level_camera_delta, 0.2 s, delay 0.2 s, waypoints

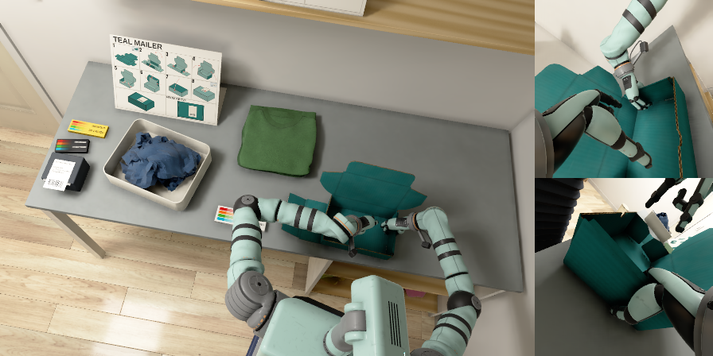R 520 1483 500, 0 100 0, -97 0 25, 6, tips 13 26 104, 18 43 104, 4 45 104. L 395 1369 472, 13 98 11, -87 17 -46, 61, tips 13 11 103, 13 -89 104, 5 -37 62. Base. Camera 1496, 5 90 43, 100 -5 0

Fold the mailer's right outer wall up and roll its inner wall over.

R502506499500500500494t500510497i500497499m500499500 L462502512492466504499t500500500i500501500m500500500 B500500500
